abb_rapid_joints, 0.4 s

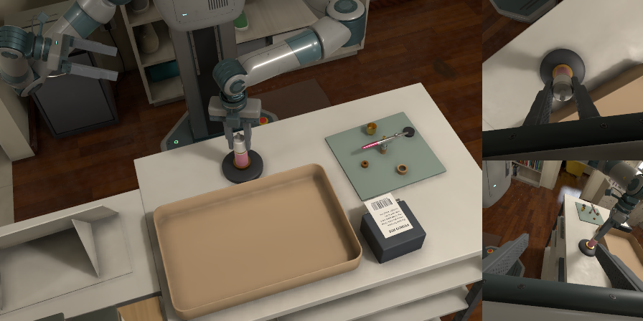R joints 7 55 37 132 -49 92 -41, 347 -301 1155, 13 89 -44, 97 -4 22, 128. L joints 94 13 -90 92 -87 90 -125, 597 -17 989, 0 0 -100, 39 92 0, 35. Torso joints 705. Base. Camera 1557 -156 2189, -60 9 -80, 24 97 -8
T_ROB_R: MoveAbsJ [7.5,54.8,36.8,132.4,-48.8,91.6,-40.7], vmax, fine, tool0;
T_ROB_R: g_MoveTo 128.0;
T_ROB_L: MoveAbsJ [93.5,13.5,-90.5,91.8,-86.6,90.4,-124.8], vmax, fine, tool0;
T_ROB_L: g_MoveTo 35.0;
Set_torso [705.1];
Set_base [0.0,0.0,0.0];

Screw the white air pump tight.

T_ROB_L: MoveAbsJ [93.6,13.5,-90.4,91.8,-86.5,90.5,-125.3], vmax, fine, tool0;
T_ROB_L: g_MoveTo 52.0;
Set_base [0.1,0.0,0.0];
